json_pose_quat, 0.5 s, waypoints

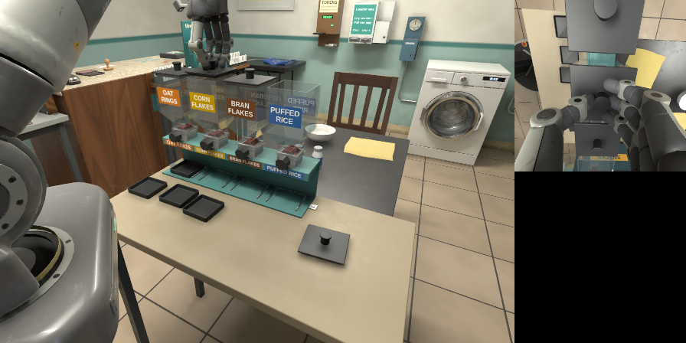R 455 552 392, 1 0 -100, 80 61 1, 19, tips 0 -20 176, 30 14 176, 0 22 179, -30 14 177. Base. Camera 224 -300 512, 35 80 -48, 91 -40 0
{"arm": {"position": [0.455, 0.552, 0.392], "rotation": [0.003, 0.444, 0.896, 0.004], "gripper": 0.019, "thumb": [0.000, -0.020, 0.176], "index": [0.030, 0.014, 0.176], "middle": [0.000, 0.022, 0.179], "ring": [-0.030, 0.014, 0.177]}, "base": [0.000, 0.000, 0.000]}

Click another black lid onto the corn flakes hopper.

{"arm": {"position": [0.454, 0.550, 0.370], "rotation": [0.002, 0.448, 0.894, 0.001], "gripper": 0.004, "thumb": [0.000, -0.016, 0.175], "index": [0.030, 0.013, 0.176], "middle": [0.000, 0.013, 0.176], "ring": [-0.030, 0.013, 0.176]}}
